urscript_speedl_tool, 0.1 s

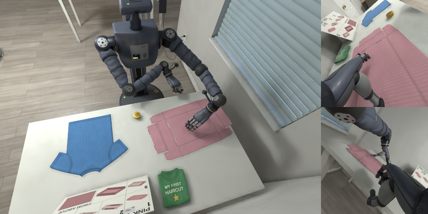R 175 871 679, 25 89 -38, 50 -45 -74, 24, tips 17 20 106, 16 74 108, 6 43 74, -10 40 66, -22 39 60. L 282 871 440, 2 100 2, 85 -3 53, 96, tips 16 36 107, 21 -130 107, 3 -130 108, -13 -131 105, -31 -124 85. Base. Camera 1677, 4 85 53, 100 -5 0

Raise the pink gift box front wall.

speedl(in_tool([0.000, 0.000, 0.000, 0.00, 0.00, 0.00]), a=5) # right
rq_move(192) # right
set_thumb([0.000, 0.000, 0.000]) # right
set_index([0.000, 0.000, 0.000]) # right
set_middle([0.000, 0.000, 0.000]) # right
set_ring([0.000, 0.000, 0.000]) # right
set_little([0.000, 0.000, 0.000]) # right
speedl(in_tool([-0.001, -0.002, 0.041, 0.10, -0.01, 0.00]), a=5) # left
rq_move(0) # left
set_thumb([0.000, 0.000, 0.000]) # left
set_index([0.000, 0.000, 0.000]) # left
set_middle([0.000, 0.000, 0.000]) # left
set_ring([0.000, 0.000, 0.000]) # left
set_little([0.000, 0.000, 0.000]) # left
set_base([0.000, 0.000, 0.00])
